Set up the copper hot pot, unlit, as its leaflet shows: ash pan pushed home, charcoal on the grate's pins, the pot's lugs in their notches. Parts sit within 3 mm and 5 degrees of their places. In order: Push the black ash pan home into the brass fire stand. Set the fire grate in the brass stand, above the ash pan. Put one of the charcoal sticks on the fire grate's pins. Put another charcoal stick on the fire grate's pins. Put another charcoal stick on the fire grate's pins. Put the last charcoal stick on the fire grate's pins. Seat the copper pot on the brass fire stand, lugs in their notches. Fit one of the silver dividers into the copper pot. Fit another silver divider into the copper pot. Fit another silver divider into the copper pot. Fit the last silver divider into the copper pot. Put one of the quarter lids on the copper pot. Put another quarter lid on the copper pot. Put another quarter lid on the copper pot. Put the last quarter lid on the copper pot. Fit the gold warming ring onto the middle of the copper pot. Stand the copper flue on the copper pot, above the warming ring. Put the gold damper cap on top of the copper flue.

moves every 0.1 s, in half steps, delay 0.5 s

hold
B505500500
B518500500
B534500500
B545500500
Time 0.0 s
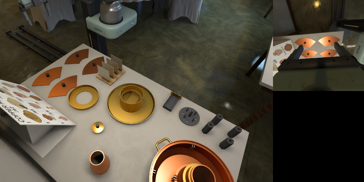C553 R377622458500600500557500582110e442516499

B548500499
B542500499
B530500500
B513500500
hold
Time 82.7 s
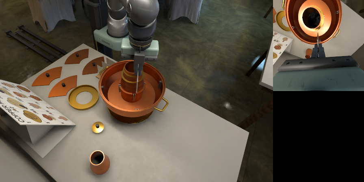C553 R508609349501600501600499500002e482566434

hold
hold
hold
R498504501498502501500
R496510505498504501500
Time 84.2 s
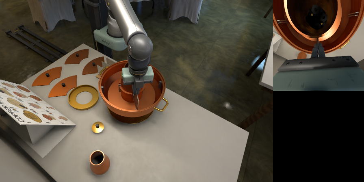C553 R508638350500600500599500516002e477566434

R502510501
hold
hold
R500502500500500500516
hold
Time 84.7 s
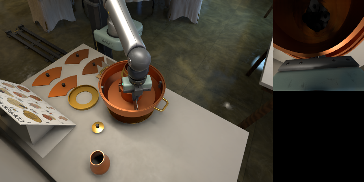C553 R508649350500600500599500516002e476568432

hold
hold
R500488500
R500468500
R494450498500498500500
R485440493500496500500
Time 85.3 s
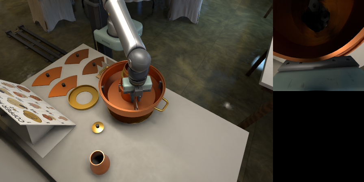C553 R508650350500600499599501516018e475569432

R466436494498490499500
R445432502494484498500
R427440520492480498500
R416462542492476498500
R413486560493472496504e434442574
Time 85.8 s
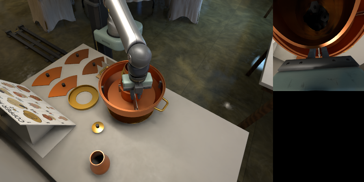C553 R507643350499600499599501517018e476567433

R416504573493470496500e436446581
R422518579493470496500e449450585
R431528584493470496500e460456584
R437540585493470496500e466464578
R443546587493472494500
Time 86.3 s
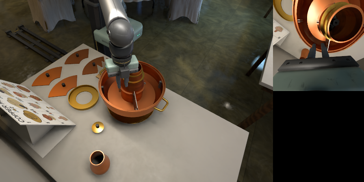C553 R491628354501600494595501532018e466556444

R448550589493472494500
R456556591495472494500
R466562592496472493500
R477566591496474493500
R492564583495478494500e473500534
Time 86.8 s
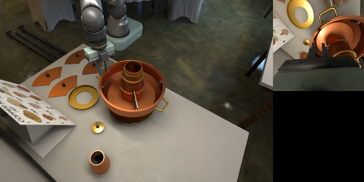C553 R470634376508599488581501558022e453543467

R509556567497482497500
R515542546499488498500
R514524523501494498500
R510510509501498498500
R505504504
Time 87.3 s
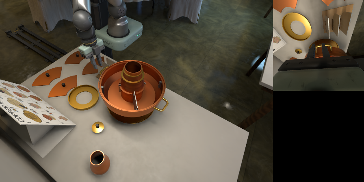C553 R459650401518597485563500578022e447539482

hold
hold
R500518500500502500500
R498536499500504500500
R501540498
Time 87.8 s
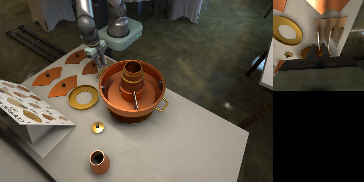C553 R462660412522597486555500583022e443539485

R502534499499502502492
R502520499
R500508500500500500486
hold
R498500501
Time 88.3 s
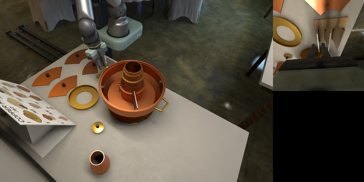C553 R462664412522596485556500583022e441541482

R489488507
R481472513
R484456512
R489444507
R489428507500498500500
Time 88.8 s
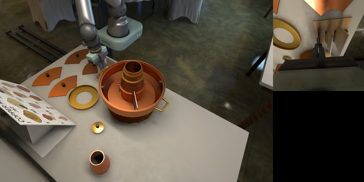C553 R463669412521597485557500582002e440543478

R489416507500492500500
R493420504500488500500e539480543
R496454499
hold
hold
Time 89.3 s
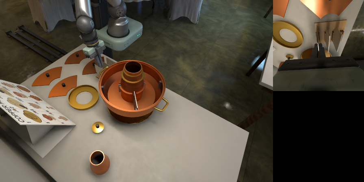C553 R459660415521597485557501582000e443538487

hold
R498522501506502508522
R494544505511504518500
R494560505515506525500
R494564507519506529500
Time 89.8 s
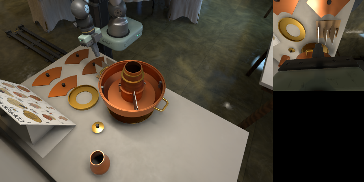C553 R457644415522597486552501585000e452534496

R495550503513504520500
R495530503505502510500
R497512503
R500502500501500502500
hold
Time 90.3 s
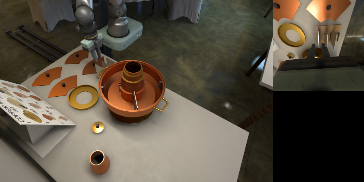C553 R457653416510599493554500584022e451536489

hold
R500518500
R500536500
R500540500
R502534501501500498493
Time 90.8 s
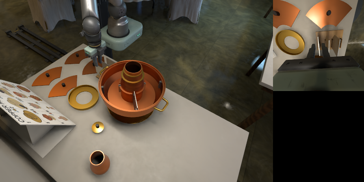C553 R456661417500600500556500583022e450538481

R502522501
R500510500500500500484
R500502500
R498498499
R495482503
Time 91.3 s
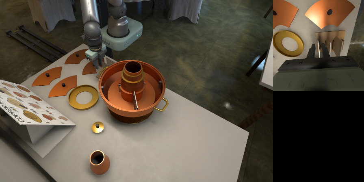C553 R456667417500600500556500583022e448540476

R494464505
R494448505
R495436503e523476549
R492420506500496500500e535474557
R488408505500490500500e551472559
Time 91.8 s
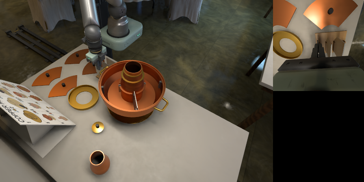C553 R456670417500600500556500583002e446542474

R490398497500484500500e559476553
R495390482500478500500
R508396461500472500500
R521410437501468498500
R531434417501466498500
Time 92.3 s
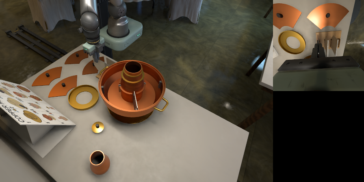C553 R454654418500600500555500583002e453535487

R539458403500464500500
R546480395500464500500e428542407
R549496393500466500500e441552397
R548510395498468499500e465558393
R549522400498470499500e484560395
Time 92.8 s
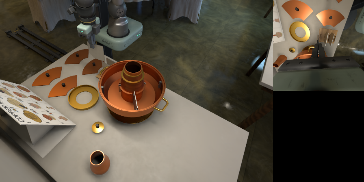C553 R455625410500600500535500594002e463532494

R542530415498474501500e496554409
R534532435498480501500
R520526462498486499500
R507518483500492500500
R502508494
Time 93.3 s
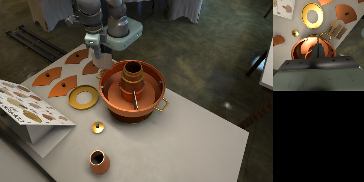C553 R467620382500600500502500600002e447544469

hold
hold
hold
R504506501
R506514502499498502500
